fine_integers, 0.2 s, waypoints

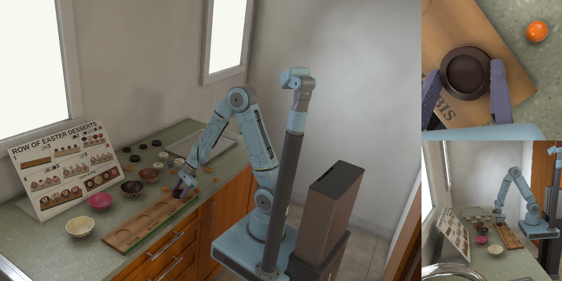R 453 140 34, 20 54 -82, 94 -33 1, 55. Base. Camera -422 1034 884, 56 -71 -43, -76 -64 7
45300,14002,3411,-22104,-15730,-6996,5474,0,0,0

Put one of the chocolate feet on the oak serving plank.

45307,14001,3432,-22098,-15730,-6998,6078,-1,10,0
